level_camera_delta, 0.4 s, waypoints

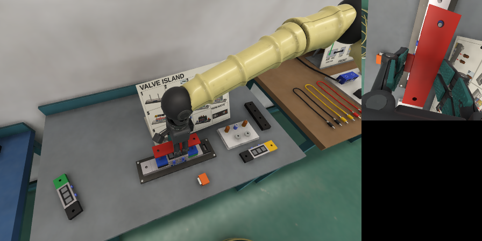R -4 545 274, -1 100 0, -35 0 94, 57. Base. Camera 1544, 1 82 58, 100 -2 0

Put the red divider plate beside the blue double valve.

R499505500500500500490 B500500500
